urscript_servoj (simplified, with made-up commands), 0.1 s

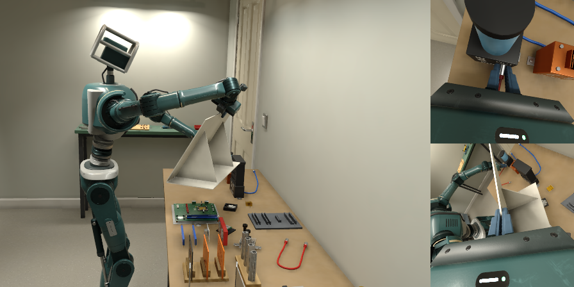R joints 130 70 -119 66 -29 97 -38, 457 -405 468, 12 78 -61, 71 -50 -50, 3. L joints 68 28 -98 57 -118 35 37, 668 212 43, 56 -9 -83, -16 -99 1, 13. Torso joints 493. Base. Camera -99 -2049 740, 30 93 -23, 95 -30 5
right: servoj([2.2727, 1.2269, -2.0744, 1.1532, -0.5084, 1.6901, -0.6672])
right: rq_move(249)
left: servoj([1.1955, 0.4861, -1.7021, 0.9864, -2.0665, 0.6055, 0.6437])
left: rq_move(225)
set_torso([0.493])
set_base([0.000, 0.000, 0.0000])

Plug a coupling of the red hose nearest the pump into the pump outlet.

right: servoj([2.2637, 1.2160, -2.0759, 1.1359, -0.5008, 1.6959, -0.6707])
right: rq_move(255)
left: servoj([1.1728, 0.4795, -1.6543, 0.9128, -1.9107, 0.5255, 0.5021])
left: rq_move(255)
set_base([0.000, 0.000, 0.0001])
